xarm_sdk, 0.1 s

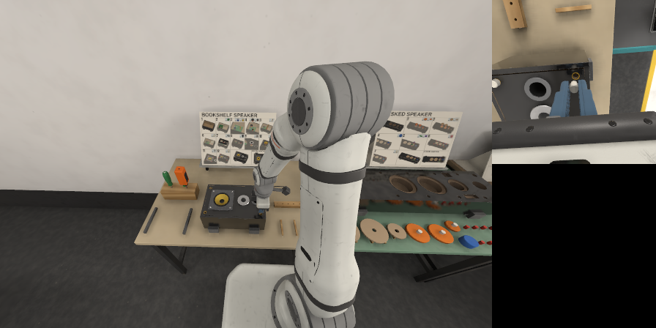R 389 100 171, 1 -1 -100, -100 -1 -1, 12. Base. Head 2 44. Camera 5 153 816, 72 3 -70, 4 -100 0
arm.set_servo_cartesian([388.9, 100.1, 170.9, -179.3, -0.4, -89.7])
arm.set_gripper_position(93)
base.move(0.0, 0.0, 0.0)
head.move(2.0, 44.3)

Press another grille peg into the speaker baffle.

arm.set_servo_cartesian([386.1, 107.2, 160.8, -179.5, 0.0, -89.7])
arm.set_gripper_position(0)
base.move(0.1, 0.1, 0.0)
